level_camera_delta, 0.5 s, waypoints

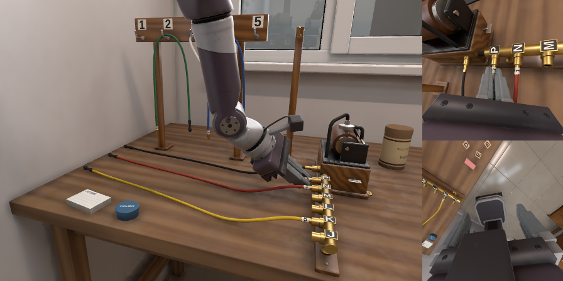R 269 60 205, 0 100 0, 49 0 -87, 94. L 202 266 555, 75 65 14, -28 50 -82, 7. Camera 307, 0 30 95, 100 -1 0

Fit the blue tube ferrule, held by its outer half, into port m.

R500500500500500500500 L500500500500500500518
